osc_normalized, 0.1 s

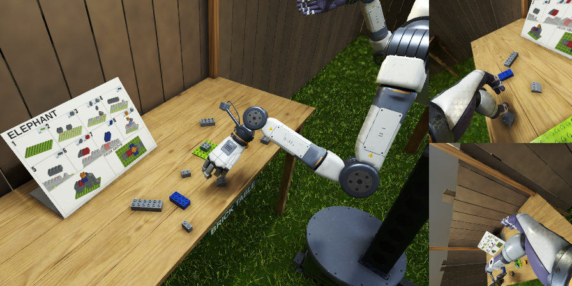R 498 -83 482, 16 98 7, 90 -12 -41, 96, tips 15 -12 123, 21 106 124, 4 106 125, -13 107 122, -28 104 102. L 420 559 85, 33 2 -95, 4 -100 0, 29, tips 15 -26 124, 23 -69 125, 6 -69 125, -10 -40 66, -21 -39 59. Base. Camera -49 1059 735, 53 -58 -62, -73 -68 0

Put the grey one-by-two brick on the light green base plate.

[0.000, 0.000, 0.000, 0.000, 0.000, 0.000, -1.00, 0.000, 0.000, 0.000, 0.000, 0.000, 0.000, 0.000, 0.000, 0.000, 0.000, 0.000, 0.000, 0.000, 0.000, 0.000, -0.048, 0.145, -0.001, 0.006, -0.016, -0.018, 0.37, 0.000, 0.000, 0.000, 0.000, 0.000, 0.000, 0.000, 0.000, 0.000, 0.000, 0.000, 0.000, 0.000, 0.000, 0.000, 0.000, 0.000, 0.000]
